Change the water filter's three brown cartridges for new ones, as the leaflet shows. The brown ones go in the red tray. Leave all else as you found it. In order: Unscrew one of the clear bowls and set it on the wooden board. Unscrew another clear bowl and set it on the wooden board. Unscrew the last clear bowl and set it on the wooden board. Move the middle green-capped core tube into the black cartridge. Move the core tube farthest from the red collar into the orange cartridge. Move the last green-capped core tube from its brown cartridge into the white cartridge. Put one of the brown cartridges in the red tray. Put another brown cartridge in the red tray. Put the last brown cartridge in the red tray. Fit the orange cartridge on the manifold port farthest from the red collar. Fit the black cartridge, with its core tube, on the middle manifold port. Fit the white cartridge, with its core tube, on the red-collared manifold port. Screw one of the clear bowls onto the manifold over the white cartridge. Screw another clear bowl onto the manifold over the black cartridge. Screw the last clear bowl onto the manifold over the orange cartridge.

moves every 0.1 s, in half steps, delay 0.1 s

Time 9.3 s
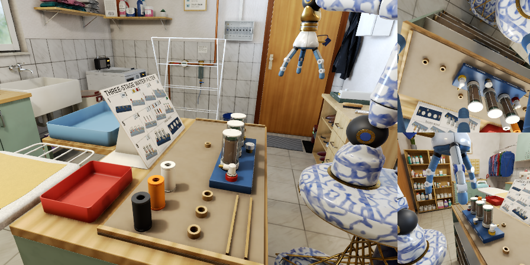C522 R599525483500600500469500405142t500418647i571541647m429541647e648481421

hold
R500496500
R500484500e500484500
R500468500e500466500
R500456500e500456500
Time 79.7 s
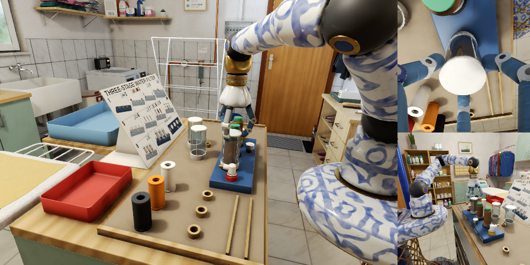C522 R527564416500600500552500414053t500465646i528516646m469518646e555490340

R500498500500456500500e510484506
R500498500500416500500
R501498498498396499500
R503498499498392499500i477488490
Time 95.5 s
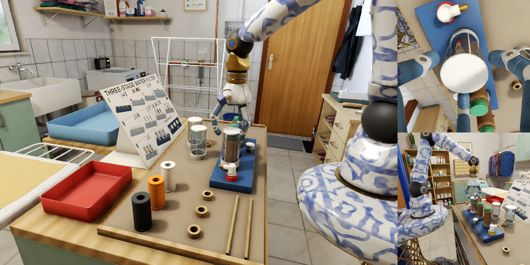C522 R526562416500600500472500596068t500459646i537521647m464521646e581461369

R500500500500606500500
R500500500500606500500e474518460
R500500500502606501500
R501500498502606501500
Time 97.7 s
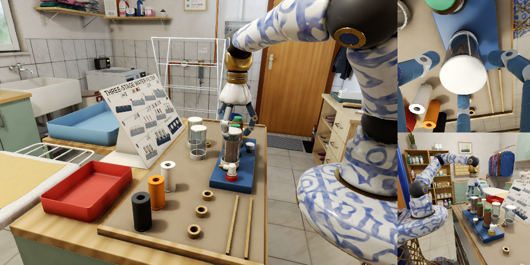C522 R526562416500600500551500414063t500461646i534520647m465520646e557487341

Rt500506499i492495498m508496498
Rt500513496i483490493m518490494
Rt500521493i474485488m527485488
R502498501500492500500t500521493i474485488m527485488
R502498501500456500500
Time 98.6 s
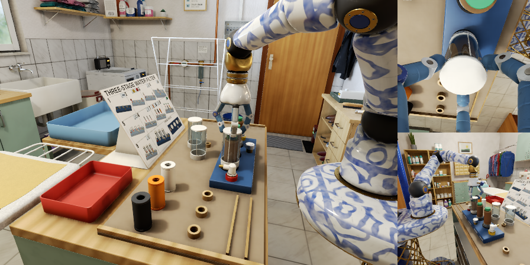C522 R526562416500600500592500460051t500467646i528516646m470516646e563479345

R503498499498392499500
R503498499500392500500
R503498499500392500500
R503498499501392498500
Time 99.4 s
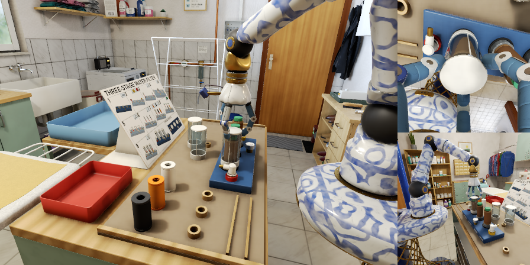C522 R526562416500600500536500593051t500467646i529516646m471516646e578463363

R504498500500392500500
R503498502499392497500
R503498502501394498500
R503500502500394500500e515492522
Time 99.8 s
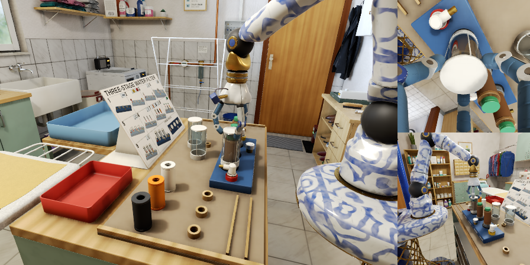C522 R526562415500600500457500590051t500467646i529516646m471517646e583460371

R503500502498392499500
R503498502499392497500i473488489m525485489
R503500502500392500500
R503500502500392500500
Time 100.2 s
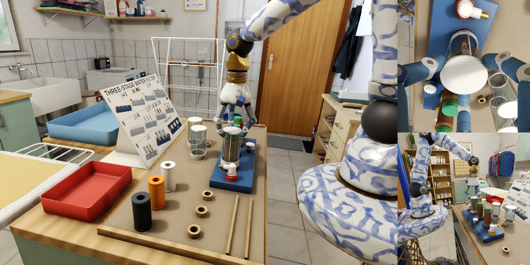C522 R526561415500600500409500541051t500467646i529516646m471517646e584459374

R503500502501394498500
R503500504501394498500
R503500504498392499500e502498505
R501500503498392499500
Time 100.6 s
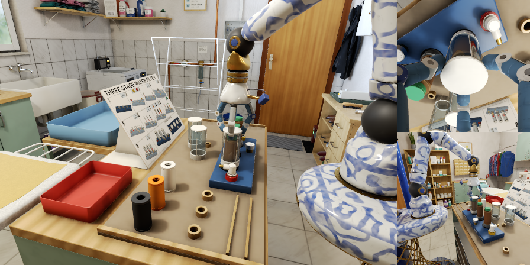C522 R527561416500600500411500454051t500468646i529518646m470517646e586458378

R502500501500394500500i474485488m527485488
R502500501500394500500
R502500501500394500500
R502500501500392500500
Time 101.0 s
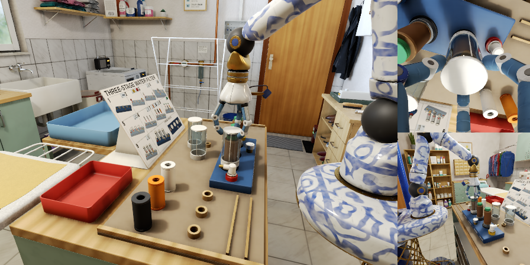C522 R527561416500600500472500404051t500468646i528517646m469517646e588458381

R502500501501392498500
R503500499501392498500
R503500499500400500500
R503498499500438500500i476486489m529487488
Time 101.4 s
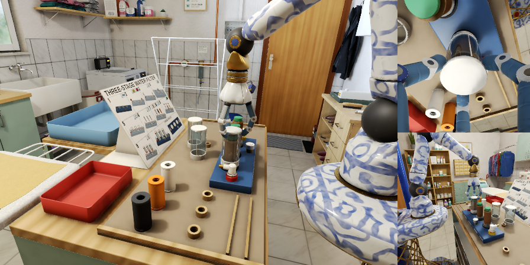C522 R527561416500600500549500413051t500467646i528517646m469516646e588458382

R500496500500478500500
R500494500
hold
R500496500
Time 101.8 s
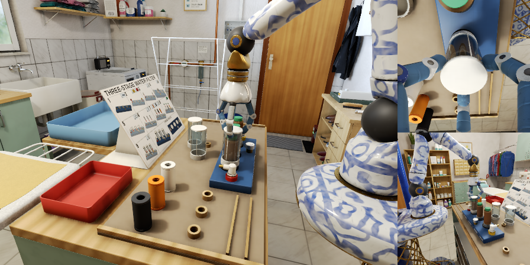C522 R527560416499600500565500424051t500468646i529517646m470517646e589457382

hold
hold
hold
R500480500500516500500
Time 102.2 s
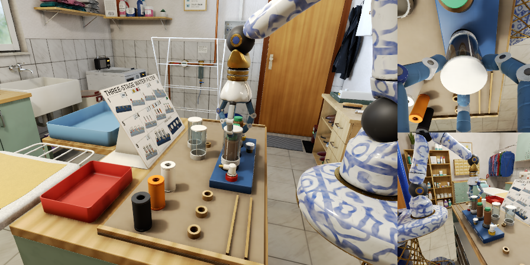C522 R527560416500600500564500424051t500468646i529517646m470517646e589457382

R500454500500532500500
R500426500500538500500
R500408500500540500500
R500400500498538499500
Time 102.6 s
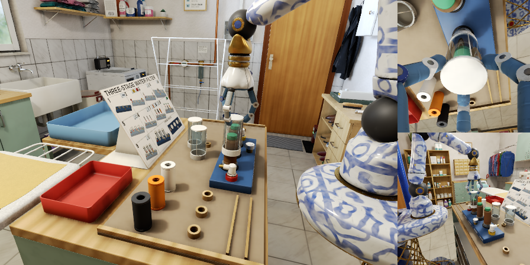C522 R527546416499600500542501409051t500468646i529517646m470517646e596456382

R496404503499538497500
R478432506501538498500
R457468510500538500500
R434506516498538499500i474487488m528486487e424518492
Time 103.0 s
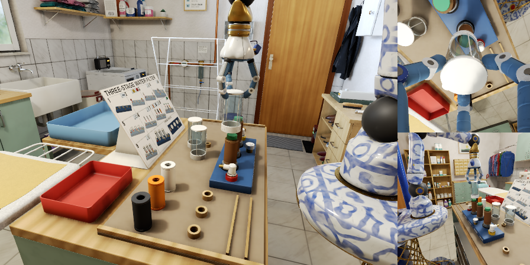C522 R524531417500600500518501402051t500468646i529517646m470517646e598455382

R419534521500538500500
R419560521500538500500
R429576520500540500500
R437586518502538501500
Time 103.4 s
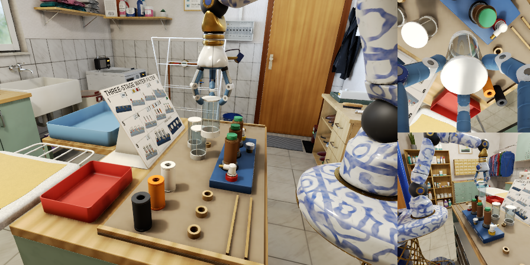C522 R506542421501600499485500401051t500468646i529517646m470517646e574463381

R443590516501538503500
R456594512501538503500
R469592510501536503500
R484576505501522503500e462528495
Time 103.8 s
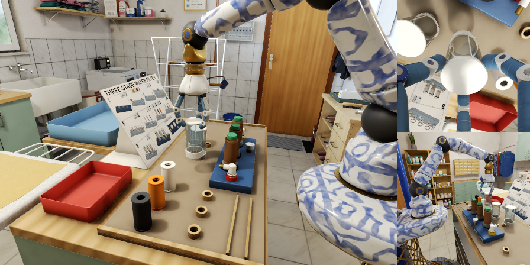C522 R496562424501600499459500409051t500468646i529517646m470517646e560472382

R496558503501508503500
R502540501
R502528501
R500516500
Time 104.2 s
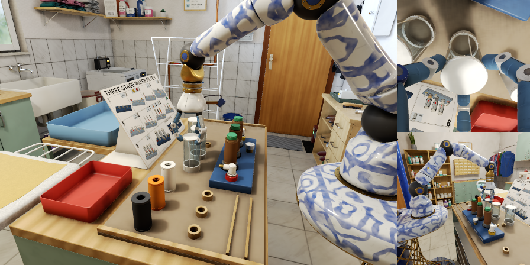C522 R495571424500600500456500410051t500468646i529517646m470517646e556475382

Ri473488489
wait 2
Rt500510497i486494496m514492496
Rt500499500i499500500m501500500
Ri501500500m499500500
Rt500499500i501501500m499501500
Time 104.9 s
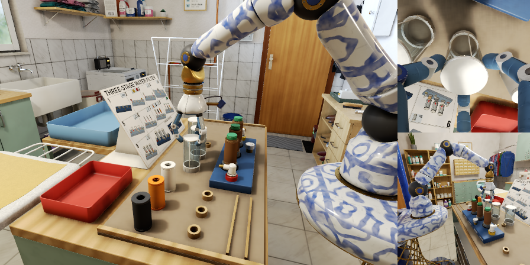C522 R495572424500600500456500410054t500466646i531517646m469518646e556475382

R500506500t500499500i501501500m499501500
Rt500498500i501501500m498501500
Rt500496500i503502500m497502500
Ri502501500
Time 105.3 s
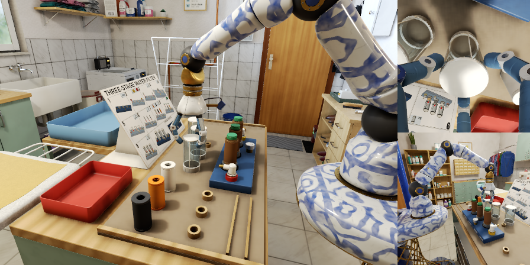C522 R495573424500600500456500410059t500463646i532518646m467519646e555476382

Ri502502500m499501500
Rt500498500m499500500
R500490500i501501500
R500470500t500499501
R508454502
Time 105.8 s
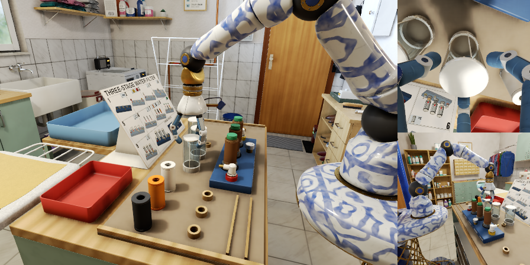C522 R495572424500600500456500410064t500460646i534520646m465520646e556475382

R519444506
R542452515501508498500
R569470525501524498500
R587484533500536500500
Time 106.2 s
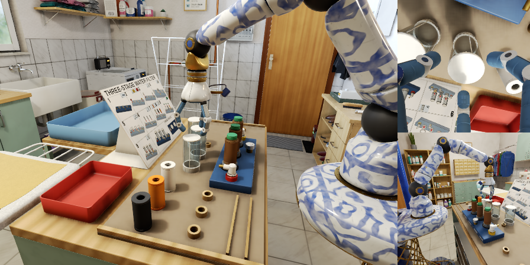C522 R502561426500600500451500413064t500460647i534520646m465520646e565468382

R595486535500538500500
R596488533499538497500
R592488533499538497500e548478500
R577490527501538498500
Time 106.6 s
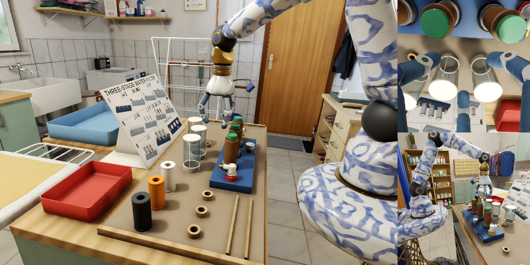C522 R522558434499600500429499430064t500460647i534520646m465520646e577462383

R555492520501538498500
R532496513499530497500
R512498507499516497500
R502500501
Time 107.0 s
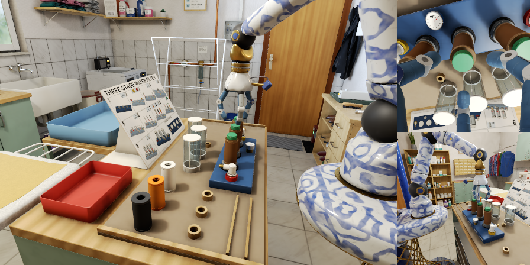C522 R532557438500600500414500449064t500460647i534520646m465520646e582460383

hold
hold
R498514499t500505500i496498501m504498501
R498528499
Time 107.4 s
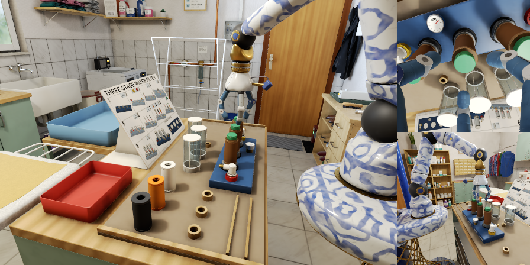C522 R532557437500600500414500450064t500460647i534520646m465520646e581460383

R497532501t500505500i496498500
R500528500t500505500i495497500m505498500
R502516501t500502499i497498499m503498499
Rt500509497i488493496m512493496
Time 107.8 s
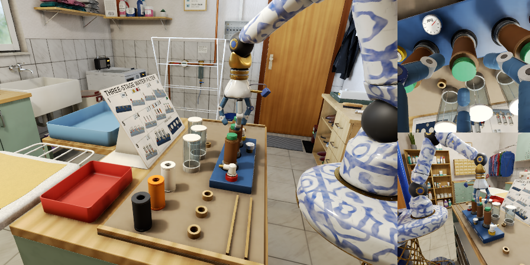C522 R532564437501600500414500450052t500467647i529517647m470517647e578462383

R500500500t500502500i498499500m502499500
Rt500507499i492495498m508495498
Rt500499502i502501502m499501502
Rt500505501i496498501m504498501
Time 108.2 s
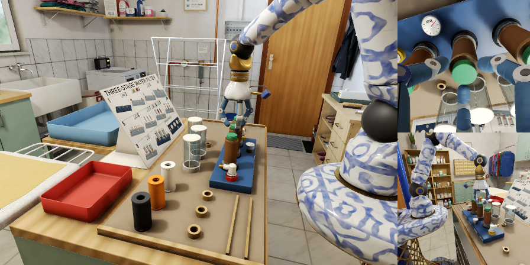C522 R532564437500600500414500450040t500472646i523514645m476514645e578462383

Rt500508501i499499501m502499501
Rt500505500i497498500m503498500
Rt500505500i496498500m504498500
Rt500501500i496498500m504498500
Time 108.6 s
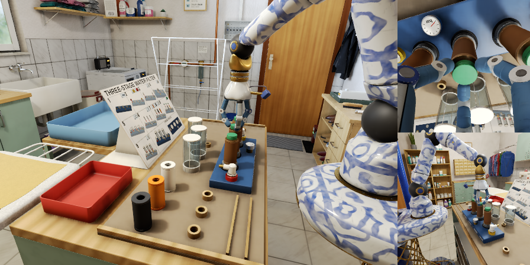C522 R532564437500600500414500450030t500479647i520512647m480512647e578462383

R500496500i499499500m501499500
R500478500t500506497i494496497m506496497
R500456500t500511495i488493494m512493494
R500428500t500513494i485491492m515492492
R500406500500498500500m514492493
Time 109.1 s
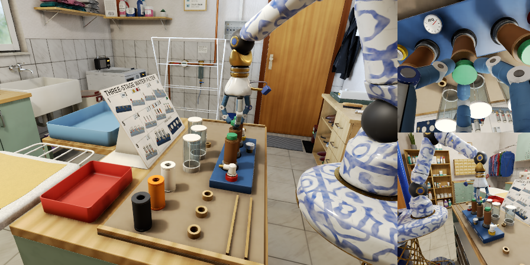C522 R532559437500600500414500449028t500480646i519511646m481511646e580460383

R500394500500492500500t500511495
R498394499500488500500i487492493
R493410492500486500500
R484434480498484499500
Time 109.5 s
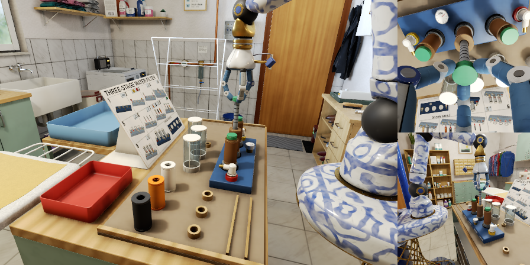C522 R532535437499600501417500444026t500480646i519511646m481511646e592457383

R465466455498482499500
R446496433499484497500
R437510421500484500500e474506476
R432514416500484500500
